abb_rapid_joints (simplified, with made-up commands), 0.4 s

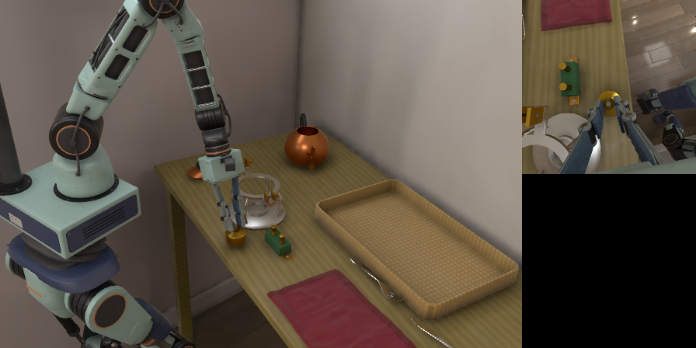R joints 45 29 20 138 -73 31 -34, 288 -236 67, -9 -33 -94, -97 26 0, 22. Torso joints 361. Base. Camera -641 -1032 935, 68 52 -51, 61 -79 1
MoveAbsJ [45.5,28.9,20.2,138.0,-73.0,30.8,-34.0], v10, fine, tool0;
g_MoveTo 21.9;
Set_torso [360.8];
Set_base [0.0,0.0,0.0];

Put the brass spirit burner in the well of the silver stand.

MoveAbsJ [51.4,15.4,30.0,138.2,-52.3,35.2,-58.5], v300, fine, tool0;
g_MoveTo 0.0;
Set_base [0.1,0.0,0.0];
